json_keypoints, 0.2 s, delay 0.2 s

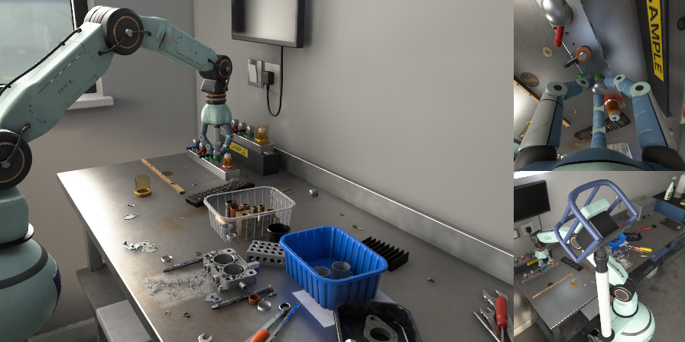R 566 201 60, 1 1 -100, 57 -82 0, 18, tips 0 -17 147, 14 8 146, -15 8 147. Base. Camera -55 -1033 488, 49 80 -34, 85 -52 1
{"arm": {"points": [564.8, 200.4, 179.9, 554.8, 216.5, 60.0, 576.3, 185.8, 59.9], "thumb": [0.0, -16.5, 146.6], "index": [14.4, 8.1, 146.3], "middle": [-15.4, 7.7, 146.5]}, "base": [0.0, 0.0, 0.000]}

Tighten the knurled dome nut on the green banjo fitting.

{"arm": {"points": [564.6, 200.5, 180.9, 570.0, 211.7, 61.0, 561.9, 190.7, 60.8], "thumb": [0.0, -5.1, 141.4], "index": [1.6, 1.4, 139.7], "middle": [-3.6, -1.3, 139.6]}, "base": [0.2, 0.0, 0.000]}
